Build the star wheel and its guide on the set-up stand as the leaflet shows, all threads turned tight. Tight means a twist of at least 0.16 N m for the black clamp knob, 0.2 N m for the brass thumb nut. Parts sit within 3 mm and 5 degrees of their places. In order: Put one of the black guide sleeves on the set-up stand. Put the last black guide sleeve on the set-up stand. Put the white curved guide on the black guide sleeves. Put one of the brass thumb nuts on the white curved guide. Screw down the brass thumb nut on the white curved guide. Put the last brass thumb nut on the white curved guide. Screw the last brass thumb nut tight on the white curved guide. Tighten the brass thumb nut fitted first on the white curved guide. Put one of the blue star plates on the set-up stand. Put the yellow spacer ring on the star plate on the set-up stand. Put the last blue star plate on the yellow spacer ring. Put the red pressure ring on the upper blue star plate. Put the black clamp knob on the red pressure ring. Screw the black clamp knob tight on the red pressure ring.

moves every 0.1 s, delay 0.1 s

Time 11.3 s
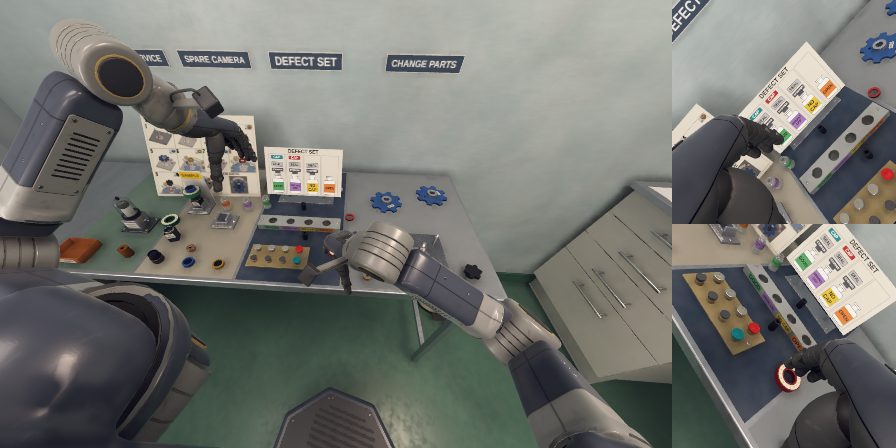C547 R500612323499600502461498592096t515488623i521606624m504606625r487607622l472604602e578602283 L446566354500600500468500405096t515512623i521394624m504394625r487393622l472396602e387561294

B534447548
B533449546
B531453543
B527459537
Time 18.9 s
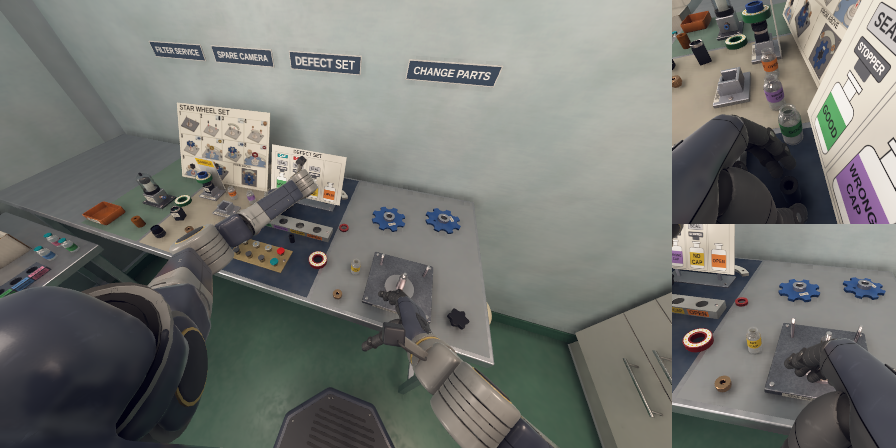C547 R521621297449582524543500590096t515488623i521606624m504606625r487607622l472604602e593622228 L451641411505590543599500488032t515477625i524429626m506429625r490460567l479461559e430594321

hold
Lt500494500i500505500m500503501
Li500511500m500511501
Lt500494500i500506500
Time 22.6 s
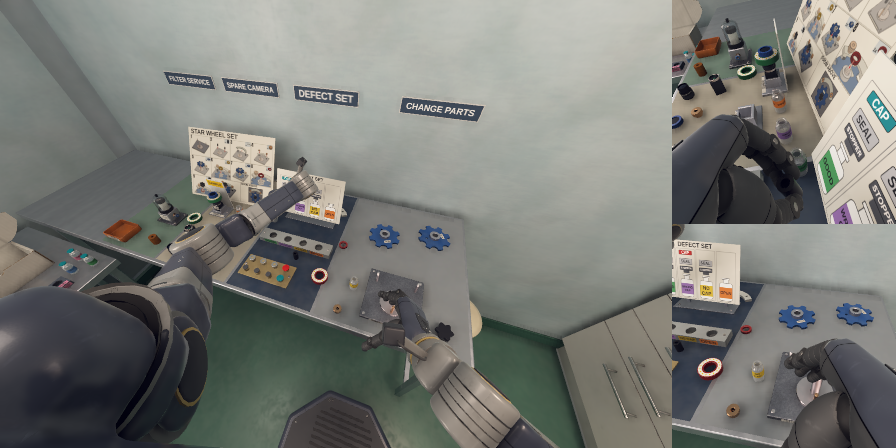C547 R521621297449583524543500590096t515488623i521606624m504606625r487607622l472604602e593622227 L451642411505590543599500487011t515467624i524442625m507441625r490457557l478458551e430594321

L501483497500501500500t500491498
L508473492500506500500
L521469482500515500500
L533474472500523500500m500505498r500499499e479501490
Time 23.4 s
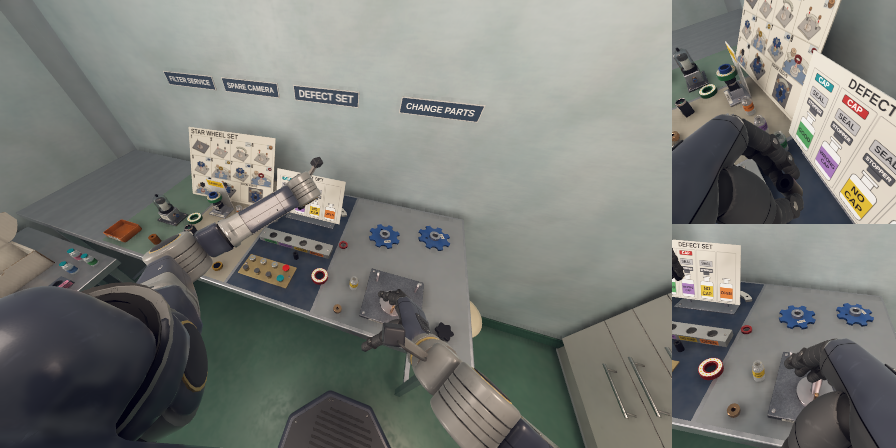C547 R521621297449582524543500590096t515488623i521606624m504606625r487607622l472604602e593622228 L470629396523590537584501446011t515467624i524441625m506441626r490457556l478458551e419595316

L547504463500533500500m499503498r500501502l500501502e490504490
L547504463500533500500t500497499r500501503e492502493
L548504463499533500500t500498499i499500500m500502499l501501502e495501496
L548504463499533499500r500501503l501501502e499498500
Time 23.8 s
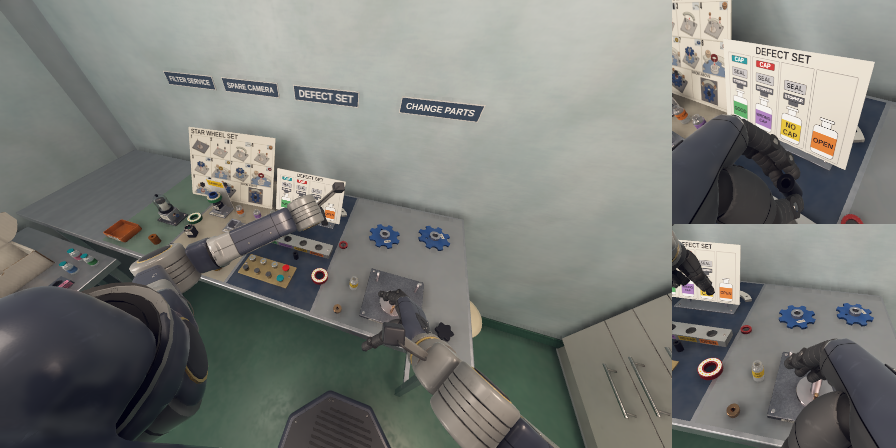C547 R521621297449583524543500590096t515488623i521606624m504606625r487607622l472604602e593622228 L491632379537590522548501412012t515468624i524441625m506441625r490458558l478459553e414597311

L548504463500533499500t500494499i500501500m500503499e501495504
L548504463500533500500t500490498i500503499m500505498r499500500e505493509
L549506463500533500500t500489497i500505499r499499498l500499498e510491513
L544513468500529500500t500492498m500506498e513493513
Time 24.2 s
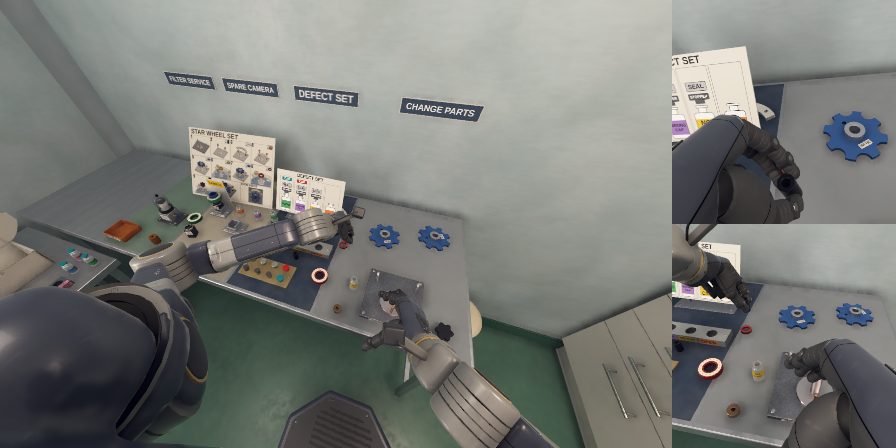C547 R521621297449583524543500590096t515488623i521606624m504606625r487607622l472604602e593622228 L512634362543590500500500400011t515467624i524441625m506441625r490459561l479460555e415595313

L535525474500523500500t500494498i499503499m499505498r500499497
L524531482499516499500t500496499i499502499r500499499
L511529491499508499500t500497499i499501499m500504498r500500501l500500501
L502521497t500497499m500503499r500501502
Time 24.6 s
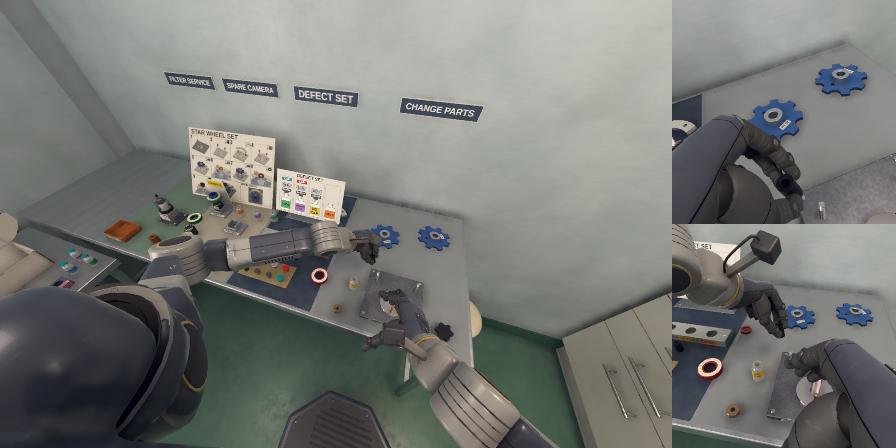C547 R521621297449582524543500590096t515488623i521606624m504606625r487607622l472604602e593622228 L528643350540590485464500407011t515468624i524442625m506441625r490458558l478459553e420596316

L499510499t500498499i500501500m500502499r500501503l501501502
L499502500501500500500t500495499m500503499l501501502
Lt501492498i500502499r500500501l501500501
L500499499t501491498i499503499m500504498r500499498l500499499
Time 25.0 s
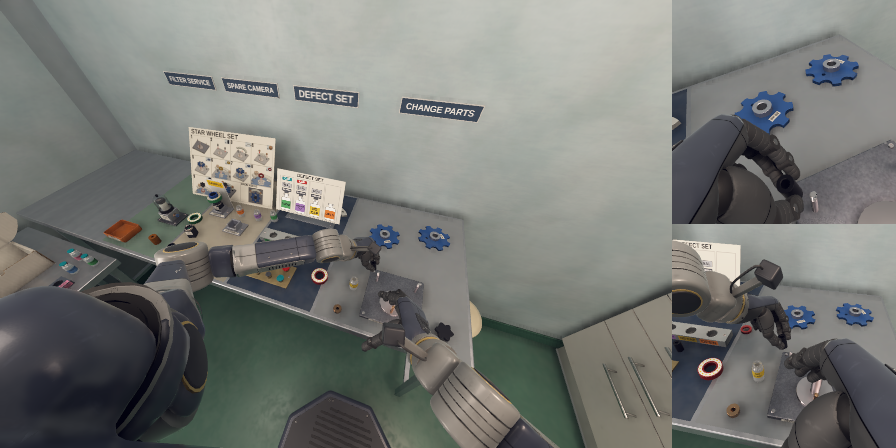C547 R521621297449582524543500590096t515488623i521606624m504606625r487607622l472604602e593622228 L529649350540590484462500407012t515468624i524441625m506441625r490459561l479460555e421598315

L502498498501500502500t500494498l500499498
L506497495503500505500t500494499i499502500
L509497492505500507500t500495499m500504499r500500499e515498510
L510497491506500508500t500494499e518497511
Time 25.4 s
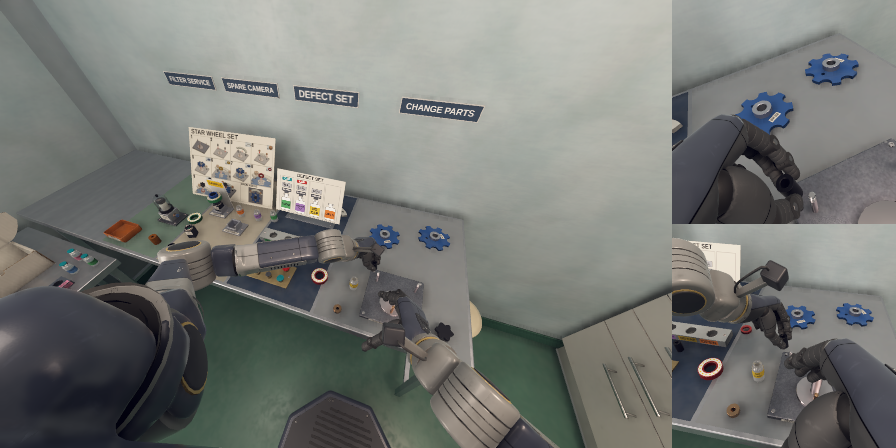C547 R521621297449582524543500590096t515488623i521606624m504606625r487607622l472604602e593622228 L530649349537592486462501407011t515468624i524442625m506441625r490458559l478459553e423598316

L509497492505500507500t500495499i500502499m500503499e517497509
L507497494504499505500t500496499i500501499r500500501l500500501
L503500496503500504500t500497499l500501501
L501505497t500498499i500501500m500502499r500501502l501501502
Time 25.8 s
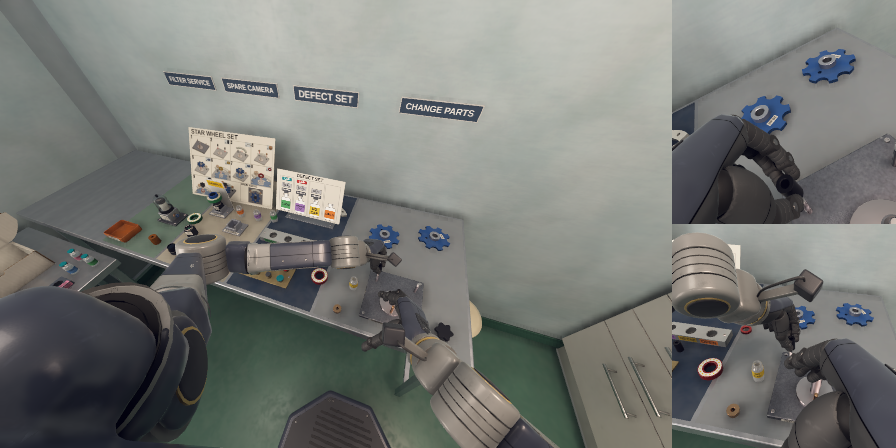C547 R521621297449582524543500590096t515488623i521606624m504606625r487607622l472604602e593622228 L533648346527596493462504407012t515468625i524442625m506441626r490458559l478459553e430598319

L500510498r500501502l501501502
L499513499r500501502
L499516499t500495499m500503499l500500501
L499523500t500494499e502509495
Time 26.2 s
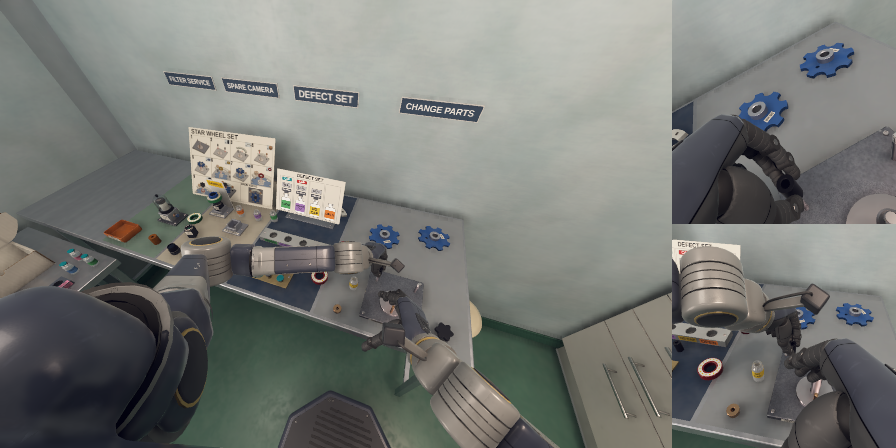C547 R521621297449582524543500590096t515488623i521606624m504606625r487607622l472604602e593622228 L533652346526596494462504408012t515469624i524441625m506442625r490459561l479460556e431599319

L500526499t500495499r500500499l500500499e503509495
L500521498
L500513498t500497500
Lt501498500
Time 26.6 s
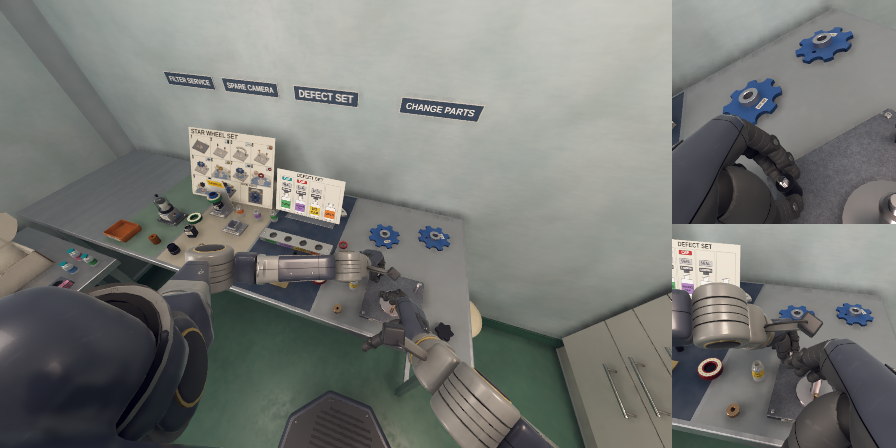C547 R521621297449582524543500590096t515488623i521606624m504606625r487607622l472604602e593622228 L533662346526596494462504408012t515468624i524441626m506441626r490459561l479460555e432603316

Lt500499500i500501500m500502500
Lt500500499i500501500m500501500
Lt500501500i500499500m500499500
L500499499t500503500i500497500m500497500
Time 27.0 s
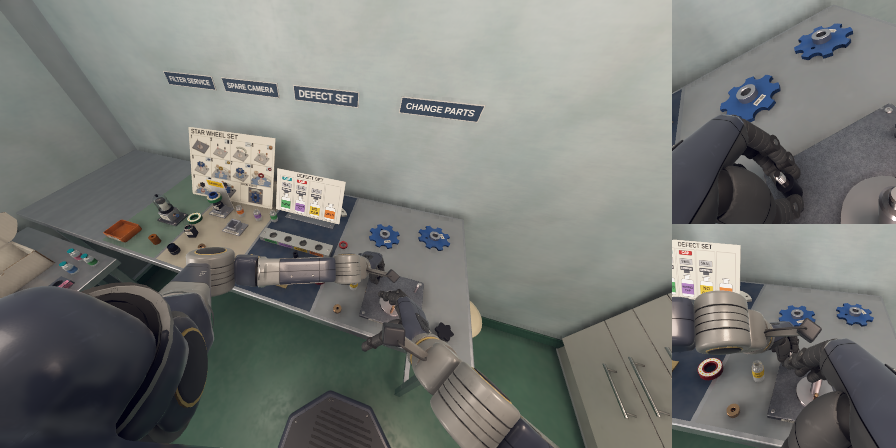C547 R521621297449582524543500590096t515488623i521606624m504606625r487607622l472604602e593622228 L533663346526596494462504408013t515468625i524441626m506440626r490459561l479460555e432604316

Lt500504500i500496500m500496499
Lt500507500i500491500m500491499r500500501l500500501
Lt500506500i500491500m500491499r500500502l500500502
Lm500494500
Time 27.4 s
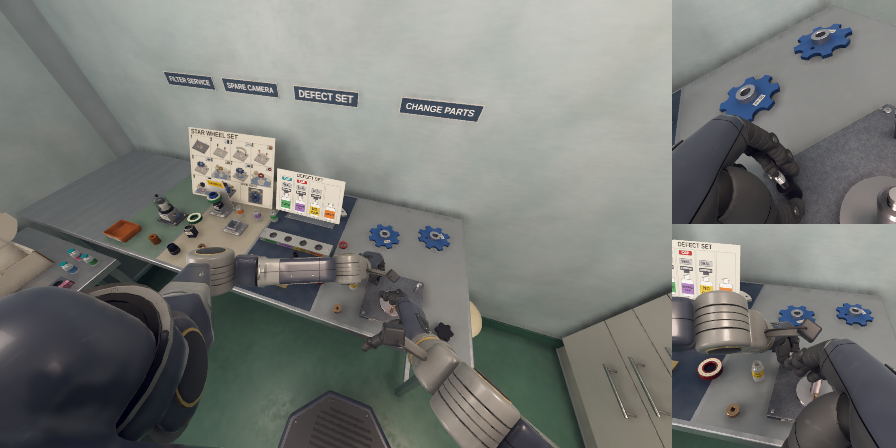C547 R521621297449582524543500590096t515488623i521606624m504606625r487607622l472604602e593622228 L533663346526596494462504408022t515472624i524436626m507435626r490459561l478460555e432604316

Lr500500502l500500502
Lr500500502
Lr500500502l500500502
Lr500500502
Ll501500501
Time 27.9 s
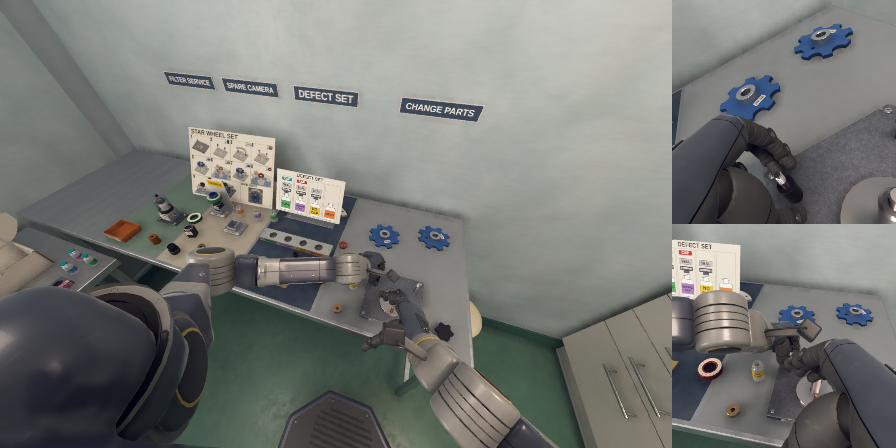C547 R521621297449582524543500590096t515488623i521606624m504606625r487607622l472604602e593622228 L533663346526596494462504408032t515477624i524429626m507429626r490459565l478460559e432604316

hold
Ll501501501
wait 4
L499500499
hold
hold
hold
L500489498
L498477499500499500500
L491464501502495499500e492491504
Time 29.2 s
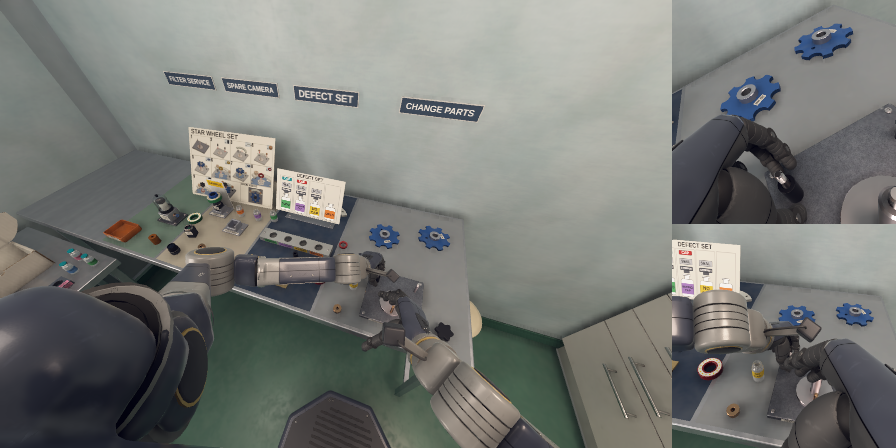C547 R521621297449582524543500590096t515488623i521606624m504606625r487607622l472604602e593622228 L533661346526596494462504408032t515477624i524429626m507429626r490459566l479461560e432603316

R501499499 L482459503506489498500e486494499
R509499500500499497500 L467471506511480497500e481508485
R521499501499498492500 L455488509514473496500e480522471
R536499504497496486500 L450498509515470496500e482526465
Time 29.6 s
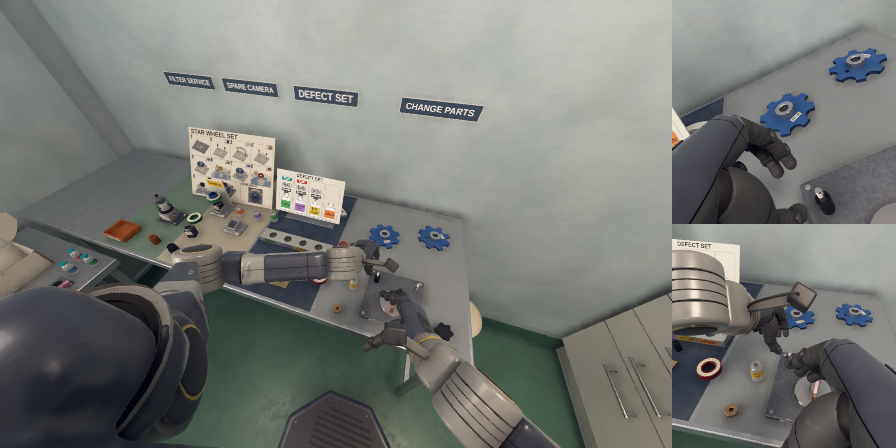C547 R522621297450583524543500590096t515488623i521606624m504606625r487607622l472604602e594621227 L525647348528596507478514403032t515477624i524429626m507429626r490459566l479461560e426602314

R549499507496495483500 L448500510514469495500e486523465
R557499509495494481500 L446501512511469494500e487519467
R560499510495494480500 L442502514507469493500e487514470
R560499511495494480500 L440501516501470492500e486509473
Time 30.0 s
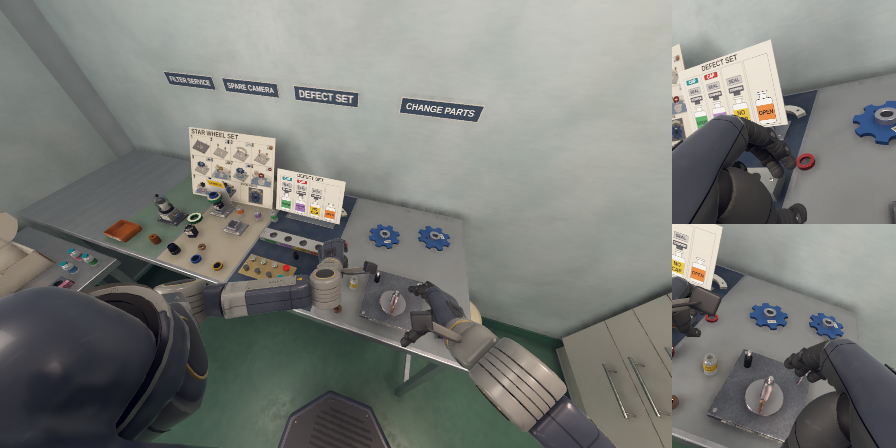C547 R543621300470594516536496593096t515488623i521606624m504606625r487607622l472604602e604613226 L503646355525589538524532408032t515477624i524429626m507429626r490459566l479461560e418612299

R559499513496494480500 L438501517496472490500e485505474
R559500514496494480500 L437501517490475488500e484501476
R559500514496494481500 L438503517487478487500e485499479
R559500514496494481500 L447512515488482488500e489500482
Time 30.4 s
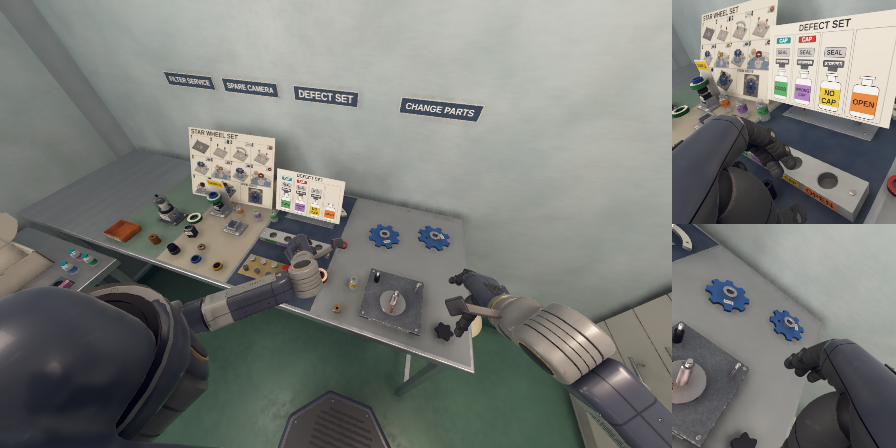C547 R570621305498600507525493597096t515488623i521606624m504606625r487607622l472604602e615599222 L476647362521588543563521425032t515477624i524429626m507429626r490459566l479461560e411614288

R559501514496494481500 L459522512490486490500e495502486
R560501514496494481500 L476524506494491494500e499503490
R559501514496494481500 L491521501
R559501514496494481500 L498512499
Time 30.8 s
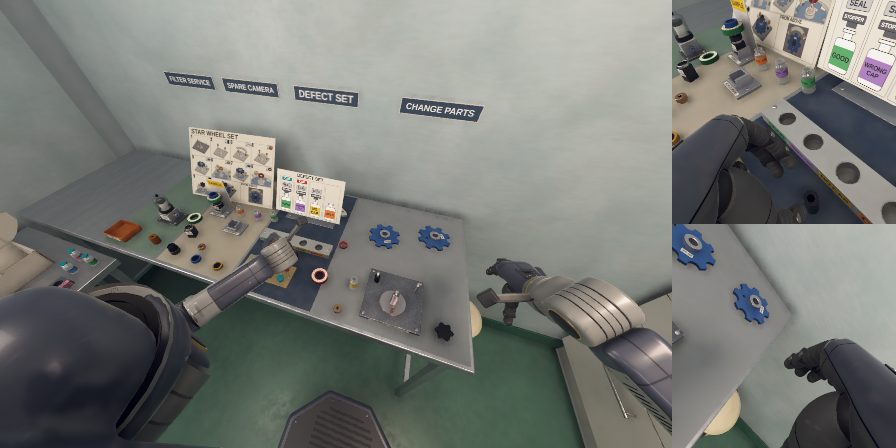C547 R598621311526597501514495599096t515488623i521606624m504606625r487607622l472604602e622587218 L458655368527590534580500439032t515477624i524429626m507429626r490459566l479461560e408615281

R557501513496495482500
R547501511497495484500
R536501508498496488500
R522500504499498492500
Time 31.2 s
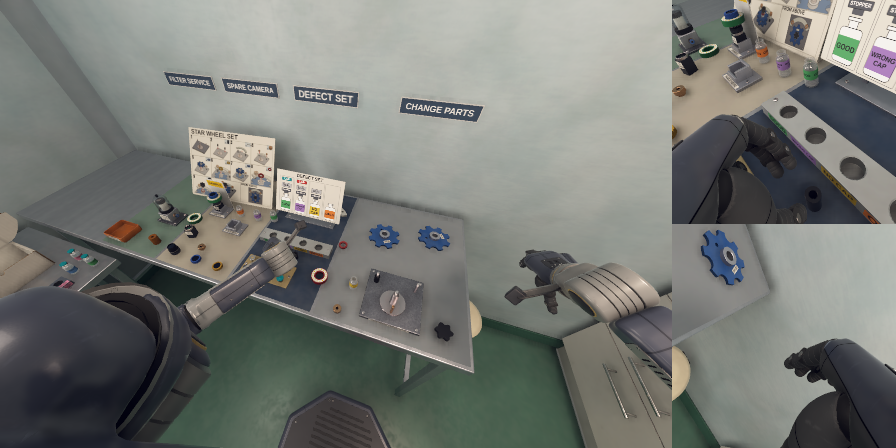C547 R623622317550587499505499600096t515488623i521606624m504606625r487607622l472604602e624580218 L458658368526590535580500440032t515477624i524429626m507429626r490459566l479461560e408616280

R511499502500499496500
hold
R500500499
hold
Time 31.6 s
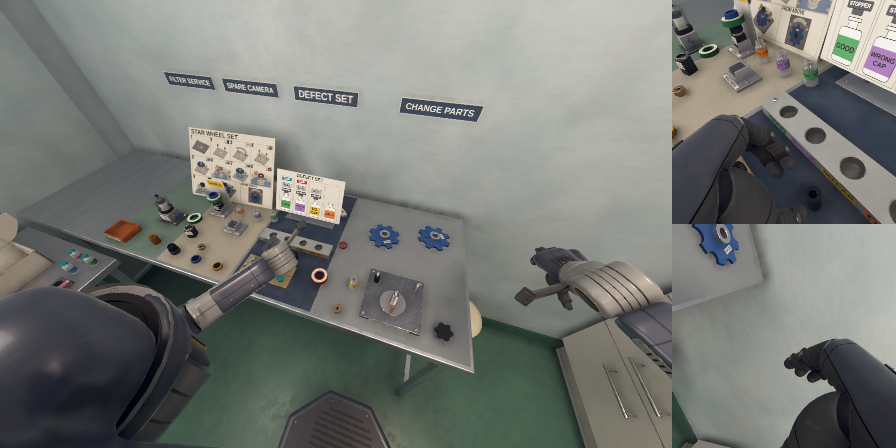C547 R630622319556583499503500600096t515488623i521606624m504606625r487607622l472604602e624579218 L458658367526590535580500440032t515477624i524429626m507429626r490459566l479461560e408616280

hold
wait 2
R498499499
hold
hold
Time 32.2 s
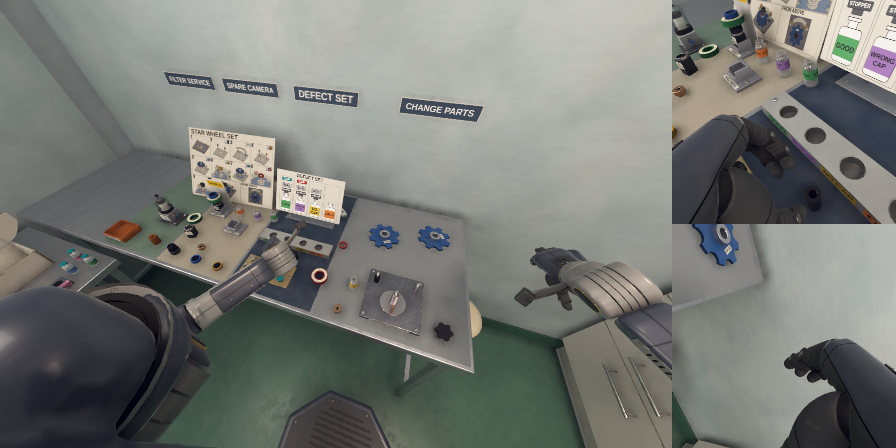C547 R630622319556583499503499600096t515488623i521606624m504606625r487607622l472604602e624579218 L458658368526590535580500440032t515477624i524429626m507429626r490459566l479461560e408616280

hold
L506503504
R499500499 L511508509
L510513508
L505516504
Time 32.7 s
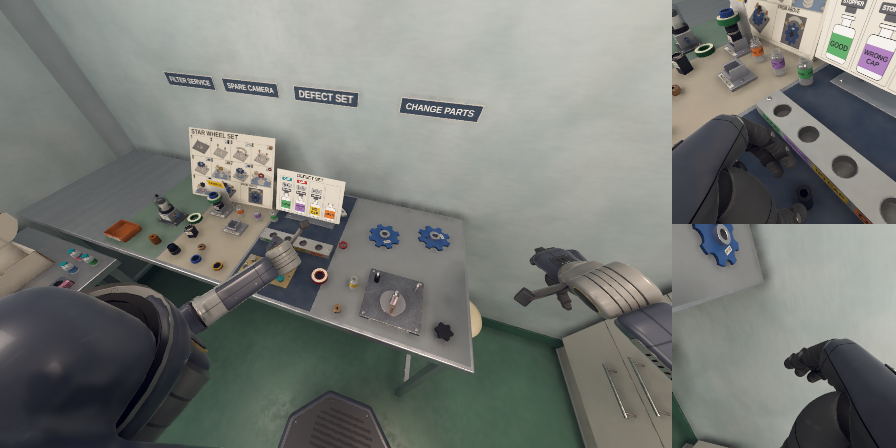C547 R630622319556583499503499600096t515488623i521606624m504606625r487607622l472604602e624579218 L460660370526590534580500440032t515477624i524429626m507429626r490459566l479461560e410616283

L502515501
R499498499500500499500 L500511499e501501501
L499505499
R499499499
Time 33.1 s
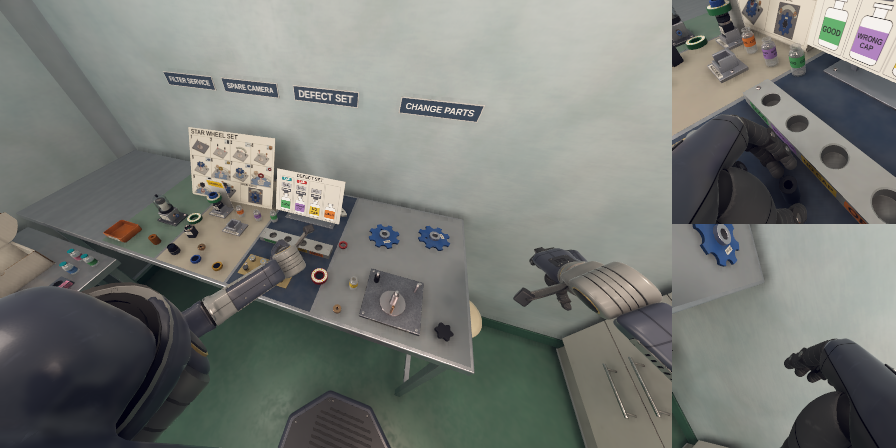C547 R630622319556583499503500600096t515488623i521606624m504606625r487607622l472604602e624579218 L462666371526590535580500440032t515477624i524429626m507429626r490459566l479461560e412618283

hold
Lt500495500i499506500m500505500
Lt500490500i499507500m500511500
Lt500495500i500507500m500506500
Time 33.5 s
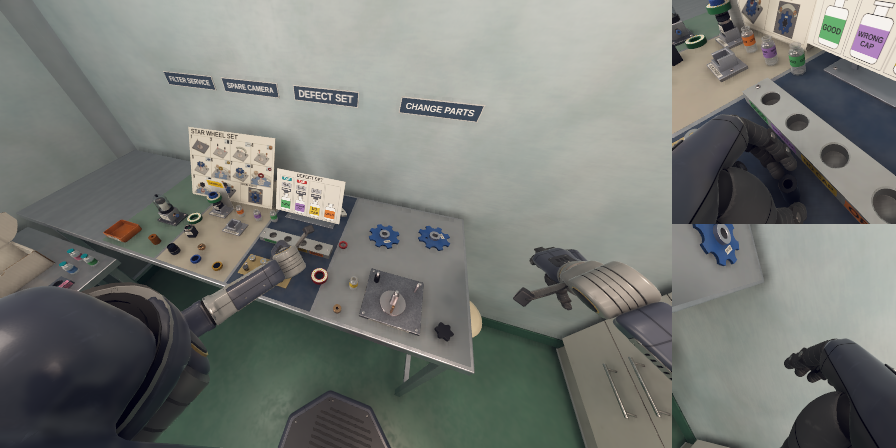C547 R630622319556583499503500600096t515488623i521606624m504606625r487607622l472604602e624579218 L462666371526590535580500440027t515474624i524432626m507432626r490459566l479461560e412618283

Lt500495500i500506500m500506500
Lt500499499i500503499m500502499
Lt501494498i499504498m500504498r500500499l500499499
Lt500499499i500502499m500502499r500501500
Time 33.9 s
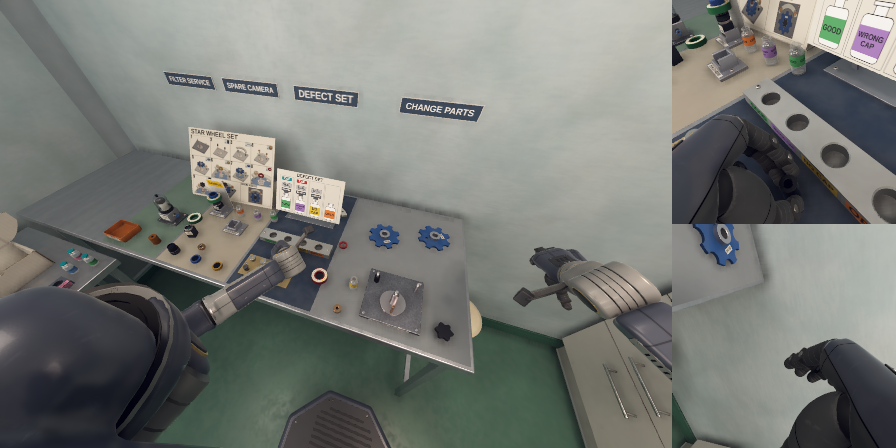C547 R630622319556583499503500600096t515488623i521606624m504606625r487607622l472604602e624579218 L462666371526590535580500440015t515469624i524439625m507439625r490459566l479461560e412618283

Lt500495499i500504499m500503499
Lt500492498i500505499m499505499r500500497l500500498
Lt501489497i499505499m499505498l500500497
hold
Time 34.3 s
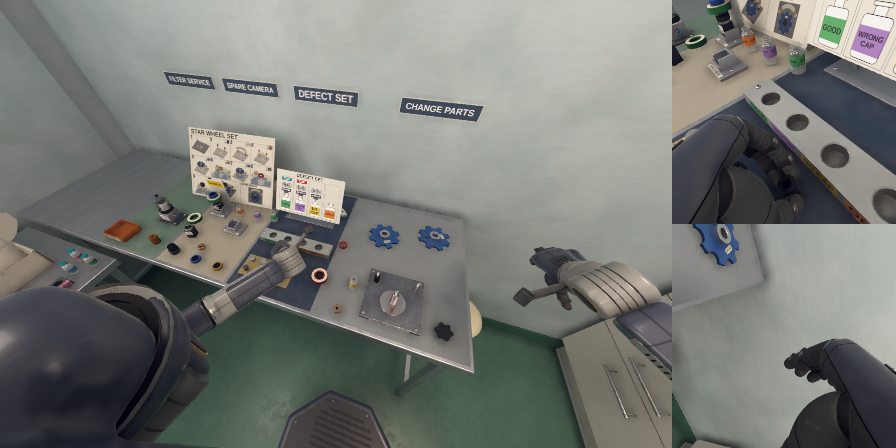C547 R630622319556583499503500600096t515488623i521606624m504606625r487607622l472604602e624579219 L462666371526590535580500440012t515467624i524441625m506440625r490460564l479460558e412618283

Lr500500497l501499498
Ll501499498
Li499505498r500500497l501499498
hold
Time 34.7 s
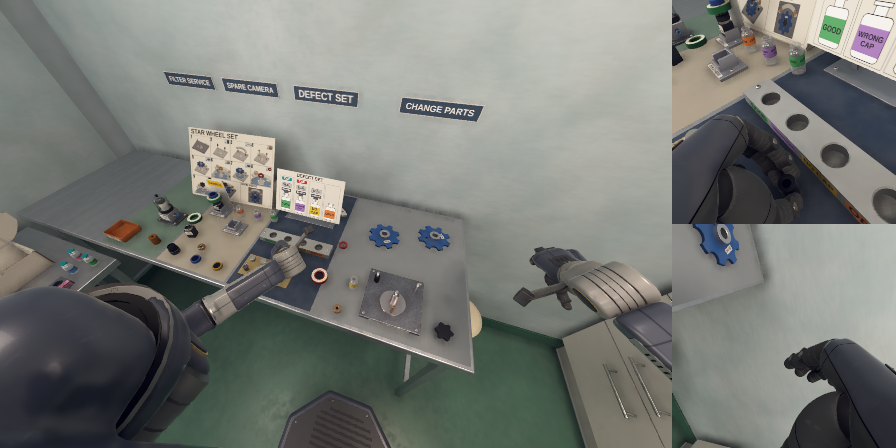C547 R630622319556583499503500600096t515488623i521606624m504606625r487607622l472604602e624579218 L462666371526590535580500440011t515467624i523441625m506440625r490460560l479460555e412618283

Lt500491498r500499497l500500498
hold
Ll500500498
hold
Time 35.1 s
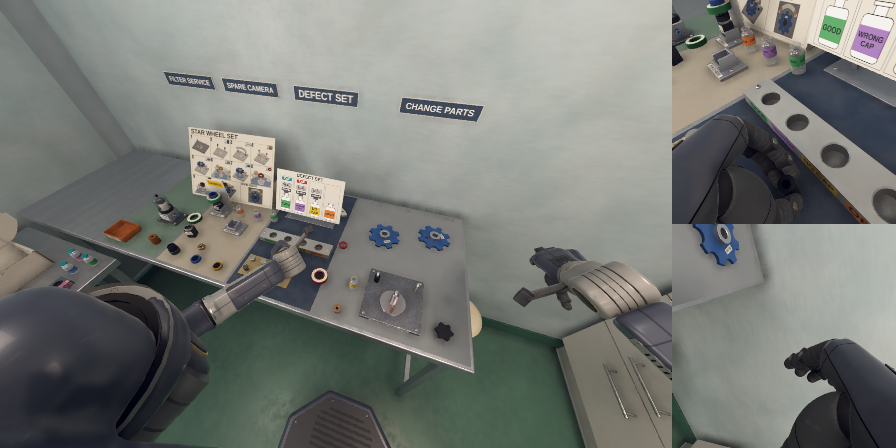C547 R630622319556583499503500600096t515488623i521606624m504606625r487607622l472604602e624579219 L462666371526590535580500440011t515467624i523442625m506441625r491459558l479459553e412618283

L499497499t500490497r499499499l500499499
L500489499
L502478498500501499500
L511466495500504499500r500499499e496493509
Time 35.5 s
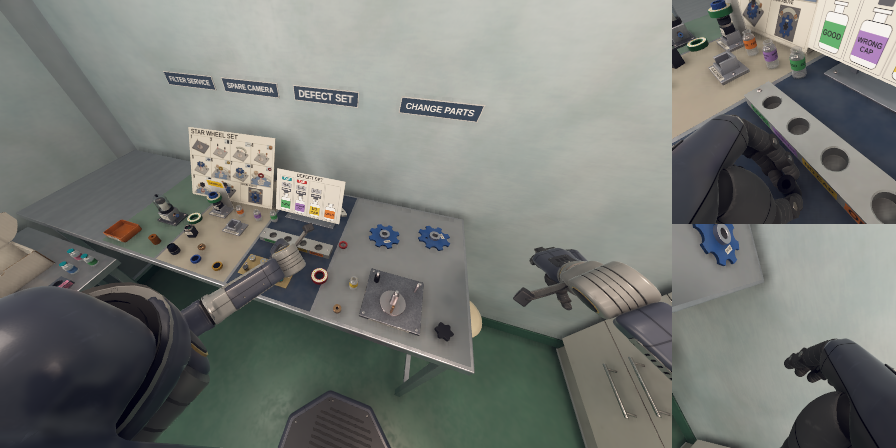C547 R630622319556583499503500600096t515488623i521606624m504606625r487607622l472604602e624579218 L462663371526590535580500440011t515467624i523442625m506440625r490458557l478458551e412617283

L521459492500507500500e498491515
L536466487500511500500e503494518
L547478483500515500500e509497518
L552486482501517500500e513499519
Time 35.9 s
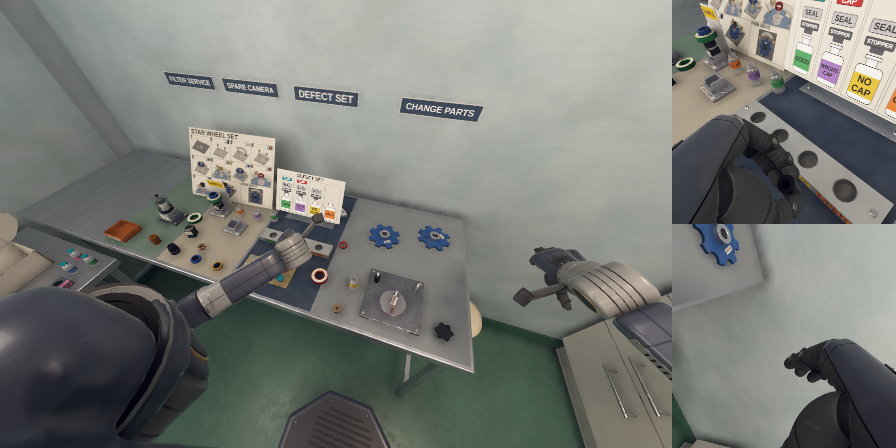C547 R630622319557582499503500600096t515488623i521606624m504606625r487607622l472604602e624579219 L474648366531590531571500430011t515467624i523442625m506440625r490457556l478458551e412615288

L553490482501517500500e515499520
L553491481500517500500e518498521
L553490482500517500500e521497522
L553490482500518499500e523496523
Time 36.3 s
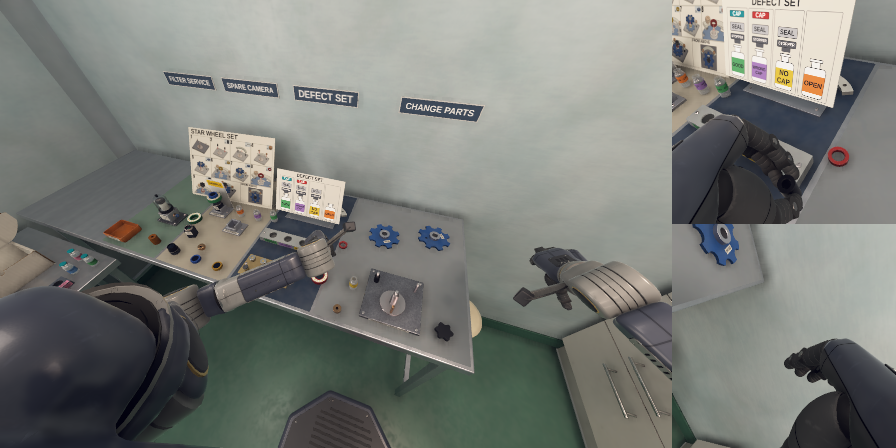C547 R630622319557582499503500600096t515488623i521606624m504606625r487607622l472604602e624579218 L498644358537590522551500414011t515467624i523442625m506440625r490457556l478458551e418614297

L553490482500518499500e524495524
L553490481500517499500e527494524
Re501496501 L553491482500517500500e530492523
L553491482500517500500e532490521
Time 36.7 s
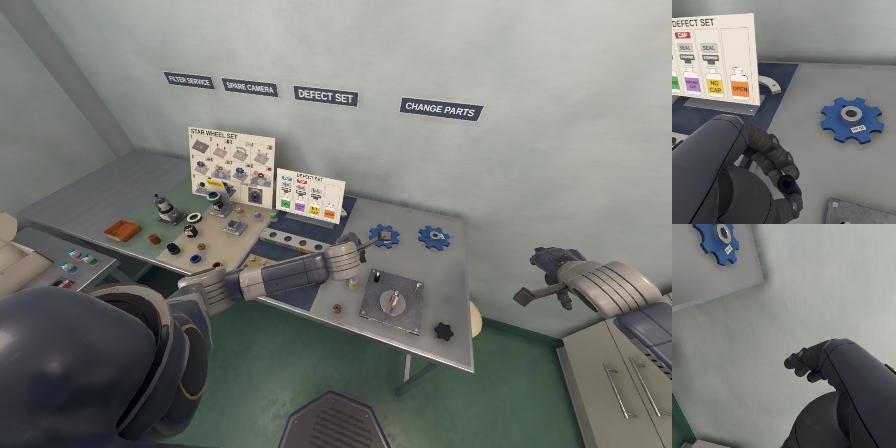C547 R630622319556583499503500600096t515488623i521606624m504606625r487607622l472604602e624579218 L522639350542590512527500404011t515467624i523442625m506440625r490457556l478458551e429612307

L553490482501517499500e533489520
L553492482500517499500e534489518
L551497482500517499500e534489515
L543510485500514499500e527495507
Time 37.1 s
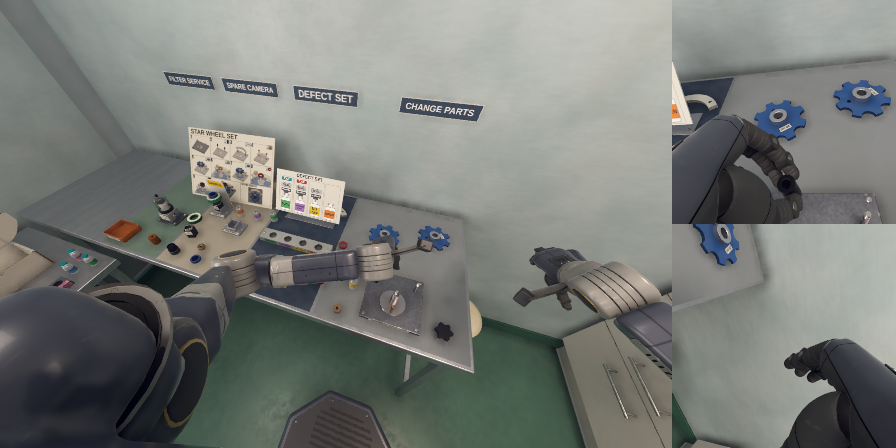C547 R629622319556583499503500600096t515488623i521606624m504606625r487607622l472604602e624578218 L546636342543590500501500400011t515467624i523442625m506440625r490457556l478458551e444607316

L531523489500510499500e519502499
L515527494500506500500e508506495
L503523498e501507494
L498513499e498505496
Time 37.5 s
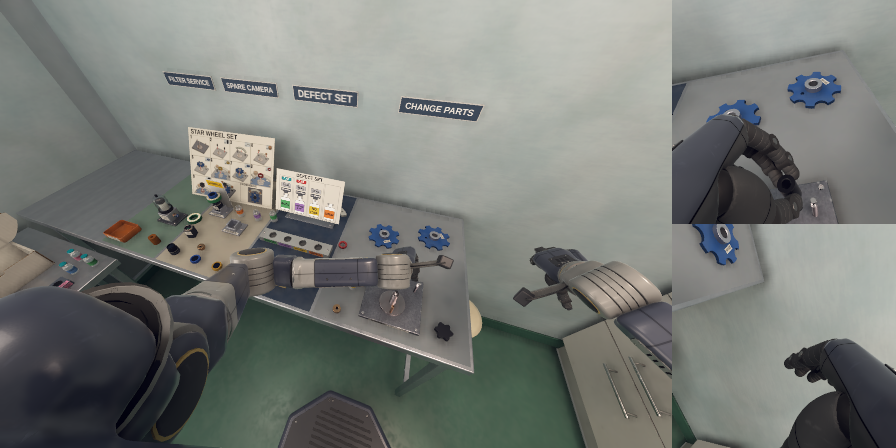C547 R629622319556583499503500600096t515488623i521606624m504606625r487607622l472604602e624578218 L557645338543590495488500401011t515467624i523442625m506440625r490457556l478458551e453607317

Le499501498
L498500500501500499500
hold
L499500499500500500500
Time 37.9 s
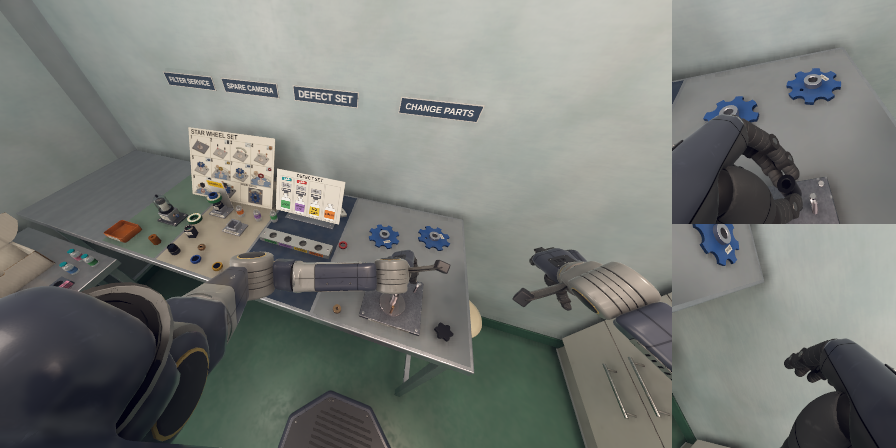C547 R629622319556583499503500600096t515488623i521606624m504606625r487607622l472604602e624578218 L557648338544590495487501401011t515467624i523442625m506440625r490457556l478458551e453608316

hold
Lt499491497i499505499m501504499
L503499498501500503500
L507499496501500505500
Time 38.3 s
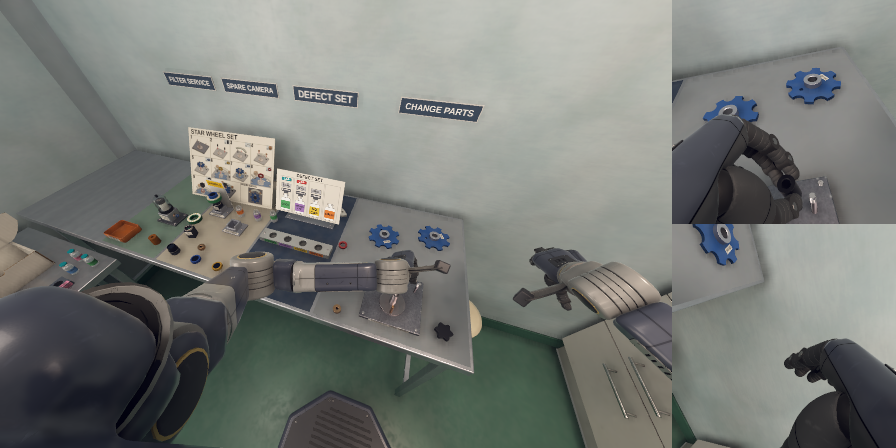C547 R629622319556583499503500600096t515488623i521606624m504606625r487607622l472604602e624579218 L557648338543590495488500401011t514467624i523442625m506440625r490457556l478458551e453608316

L510499495502500506500
L510499496502500506500
L507498496501500505500t502492498m499504498
L503499497501500503500
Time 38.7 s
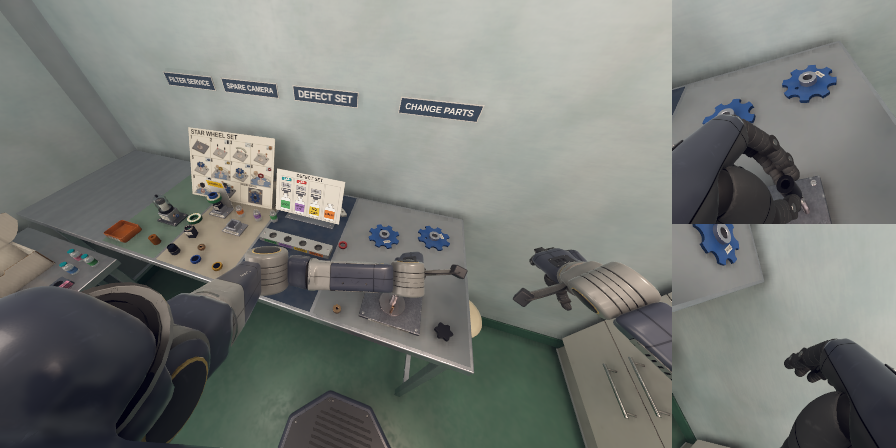C547 R629622319556583499503500600096t515488623i521606624m504606625r487607622l472604602e624579218 L562648336535594497487502401011t513467624i523442625m507440626r490457556l478458551e461606318

L501504498
L499508499
L498511499500500500500
L498514500e501502499
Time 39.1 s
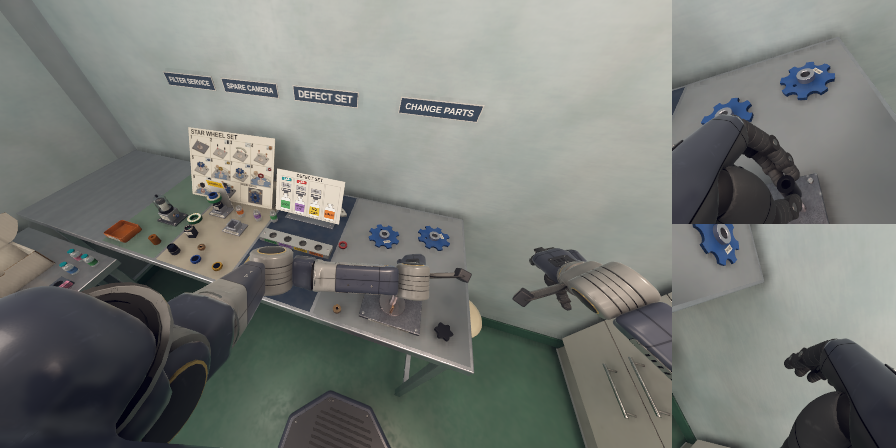C547 R629622319556583499503500600096t515488623i521606624m504606625r487607622l472604602e624579218 L563651336533594498487502401011t514467624i523442625m506440625r490457556l478458551e463605317

L499520500e501503498
L499525500e501506495
L498523499t501494499i500503499m500503500
L498517499
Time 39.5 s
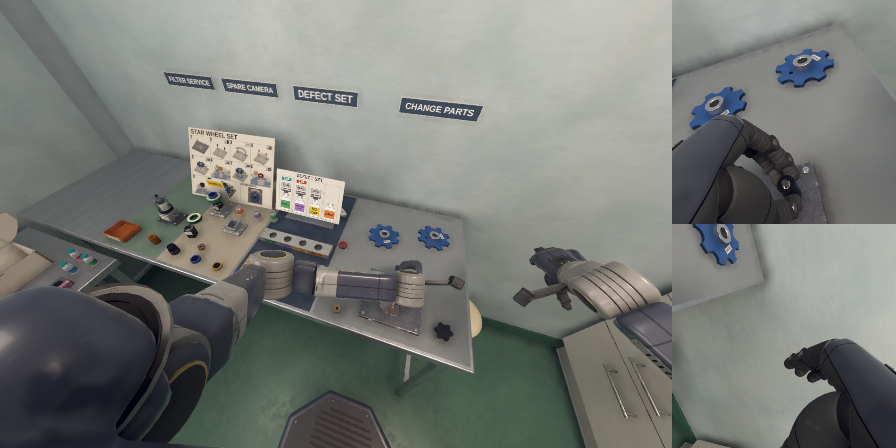C547 R629622319556583499503500600096t515488623i521606624m504606625r487607622l472604602e624578218 L562660336533595498487502401011t514467624i523442625m506440625r490457556l478458551e463607316

L499508499m500503499
Lt501496499i499502499m500502499
Lt500499500i500501500m500501500
Lt500501500i500499500m500499500
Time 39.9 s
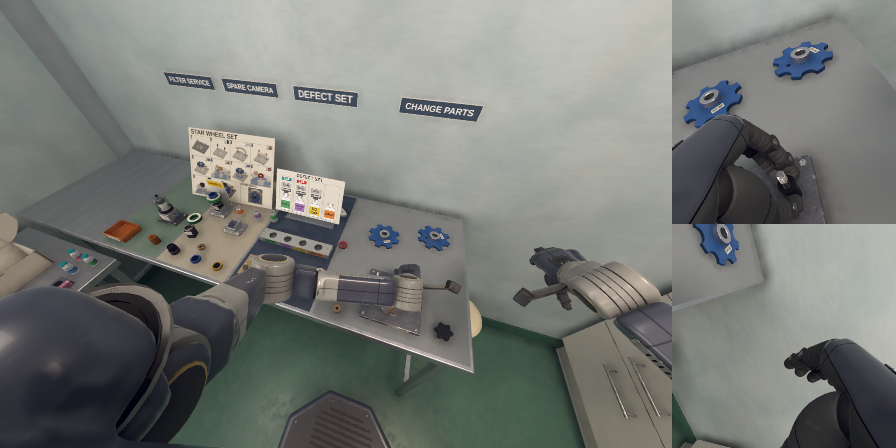C547 R629622319556583499503500600096t515488623i521606624m504606625r487607622l472604602e624578219 L563663336533594498487502401012t515468624i524442625m506440626r490457556l478458551e463609314

Lt500502500i500498500m500498500
Lt500503500i500497500m500496500
Lt500504500i500496500m500495500
Lt500507500i500490500m500491500r500500503l500501502
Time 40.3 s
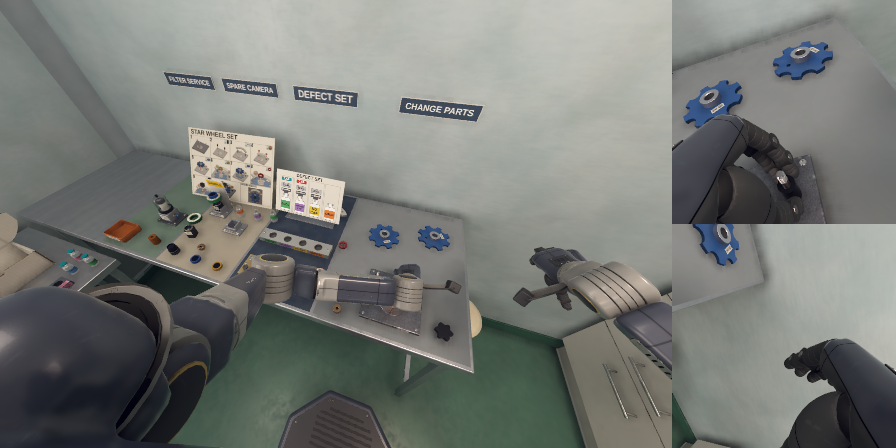C547 R629622319556583499503500600096t515488623i521606624m504606625r487607622l472604602e624578218 L563663336533594498487502401018t514470624i524439625m506437626r490457556l478458551e463609314

Lm500493499r500501504l500502505
Lr500502507l500501504
Lr500501504
Lt501501500r500499503l500500502
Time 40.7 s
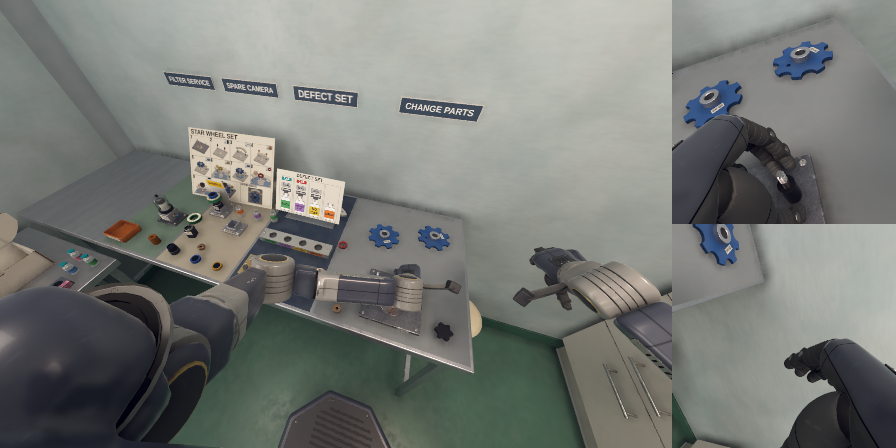C547 R629622319556583499503500600096t515488623i521606624m504606625r487607622l472604602e624578218 L563663336533594498487502401032t514476624i524430625m506429625r490459562l478460556e463609314

Lr500500502
Lm500501500
Lr500500502l500500502
Lr500500502
Lr500501501l501500501
Lr500501501l501500501
L498499500l501501501
hold
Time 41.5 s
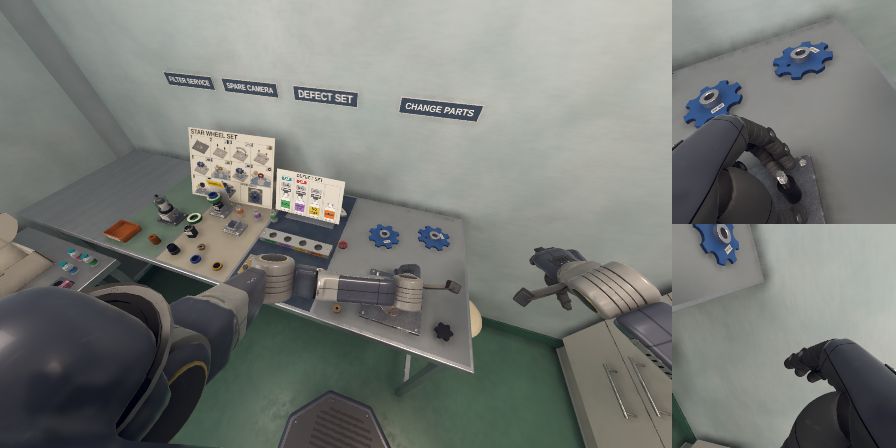C547 R629622319556583499503500600096t515488623i521606624m504606625r487607622l472604602e624578218 L563663336533594498487502401032t515477624i524430625m506430625r490460566l479460559e463609314

L498499499
hold
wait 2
R496491496500499500500 L499489499
R493484491500498500500 L497477500
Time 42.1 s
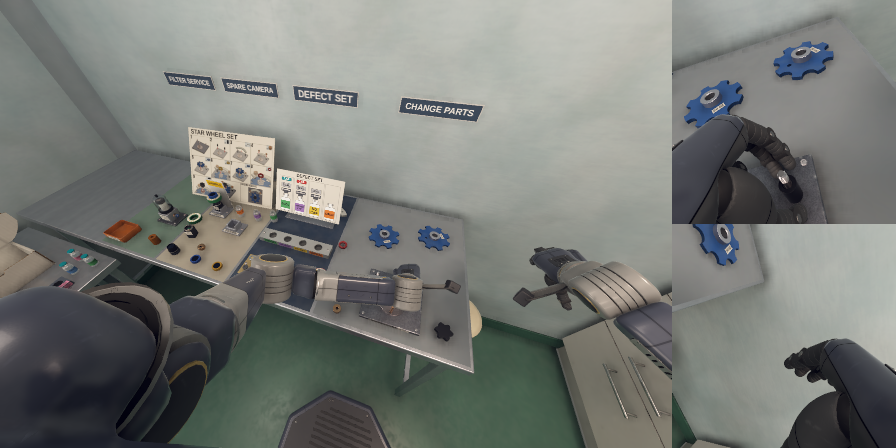C547 R629622319556583499503500600096t515488623i521606624m504606625r487607622l472604602e624578218 L562663336533594498487502401032t515477624i524430625m506430625r490460566l479461560e463609314

R484480479500494500500 L487465503500497499500e490492509
R476479467500491500500 L475460507499494497500t500503500i500496500m500496500e480493509
R472479461500490500500 L459467513499490495500e464502501
R472482463499490500500 L446479517499487493500t500503500i500497500e452510491
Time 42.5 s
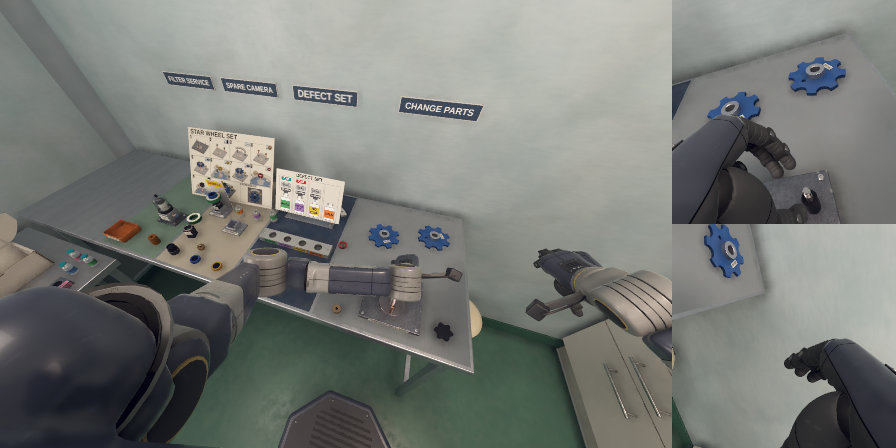C547 R623614311556583504494499600096t515488623i521606624m504606625r487607622l472604602e623574209 L557650337535594499492502400034t515478624i524429625m506429625r490460566l479461560e458606317

R479493474499492500500 L440486519500485492500e448513483
R488504486 L439487520500484492500e449511479
R495506495500499501500 L440487520500485492500e452510475
R499502499 L441489520501485492500e455508471
